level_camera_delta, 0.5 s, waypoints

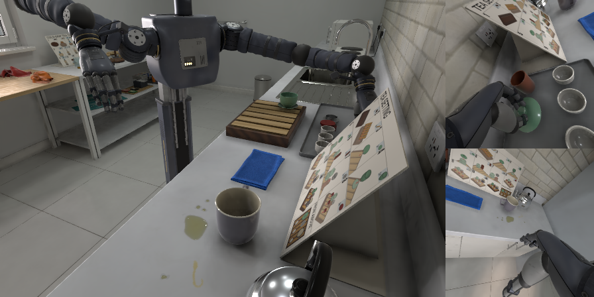R -298 240 704, 0 100 0, 58 0 -82, 96, tips 15 -12 123, 21 106 124, 4 106 125, -13 107 122, -28 104 102. L 471 395 850, 0 100 0, -5 0 100, 15, tips 15 -32 124, 24 -63 125, 6 -62 125, -10 -40 59, -21 -40 54. Base. Camera 1364, 0 48 88, 100 0 0

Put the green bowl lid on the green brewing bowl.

R500499502500500500500 L426453619500546501485t500492498i499504499m500505499r500499497l500499498 B500500500
